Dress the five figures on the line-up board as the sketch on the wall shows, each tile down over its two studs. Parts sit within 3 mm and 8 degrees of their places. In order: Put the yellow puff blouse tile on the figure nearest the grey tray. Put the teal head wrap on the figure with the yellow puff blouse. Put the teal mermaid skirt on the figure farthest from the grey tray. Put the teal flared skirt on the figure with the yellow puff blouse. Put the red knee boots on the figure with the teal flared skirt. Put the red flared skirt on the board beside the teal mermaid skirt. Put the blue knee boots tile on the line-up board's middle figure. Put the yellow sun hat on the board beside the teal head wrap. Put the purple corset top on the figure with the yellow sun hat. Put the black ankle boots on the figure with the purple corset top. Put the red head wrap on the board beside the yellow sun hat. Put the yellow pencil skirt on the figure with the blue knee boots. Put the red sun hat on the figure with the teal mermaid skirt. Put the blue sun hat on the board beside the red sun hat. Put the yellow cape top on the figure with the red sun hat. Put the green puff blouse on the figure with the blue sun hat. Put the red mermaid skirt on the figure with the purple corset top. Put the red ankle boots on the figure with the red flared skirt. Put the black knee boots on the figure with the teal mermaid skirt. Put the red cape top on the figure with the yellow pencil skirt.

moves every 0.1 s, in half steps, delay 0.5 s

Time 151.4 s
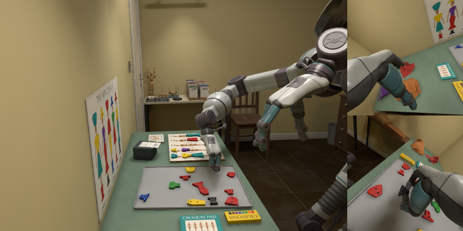C515 R545649542500600496505496400007t524540632i527577635m509556579e600568658 L568562411497600499593503536119t522514652i530370654m506370654e677532343

R508500618502502499500e564476537
R511502619e563476533
R511502619e559478530
R508498618500502500500e554474525
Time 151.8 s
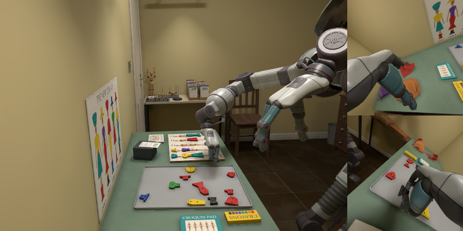C515 R547649566500600496504496400007t524540632i527577635m509556579e615563670 L568562411497600499593503536119t522514652i530370654m506370654e677532343

R511502619
R509500616
R509508603
R507518585501502497500
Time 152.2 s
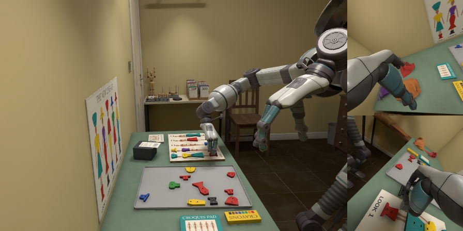C515 R548649590500600496503496400007t524540632i527577635m509556579e628559677 L568562411497600499593503536119t522514652i530370654m506370654e677532343

R502526554
R501528527
R500520506
R498512501
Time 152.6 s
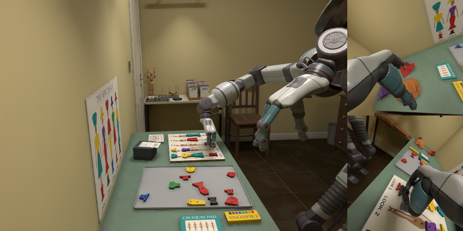C515 R550649613500600496503496400007t524540632i527577635m509556579e639554682 L568561411497600499593503536119t522514652i530370654m506370654e677533343

hold
hold
hold
R500504500501498502500
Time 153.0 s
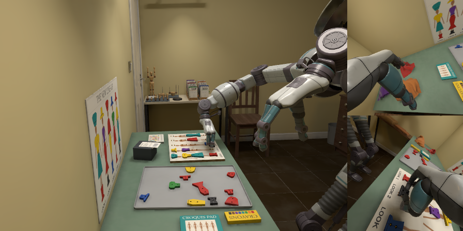C515 R551654623500600496502496400007t524540632i527577635m509556579e642554683 L568562411497600499593503536119t522514652i530370654m506370654e677533343

R500508500501496502500
R500510500
R500510500
R500510500
R500512500
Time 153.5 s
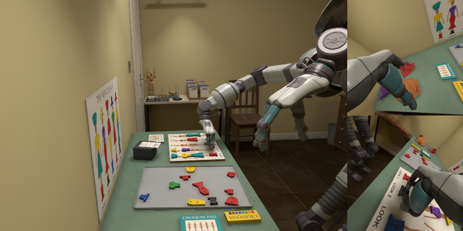C515 R551655623500600496502496400007t524540632i527577635m509556579e642555683 L568562411497600499593503536119t522514652i530370654m506370654e677533343

R500512500
R500512500
R500508500
hold
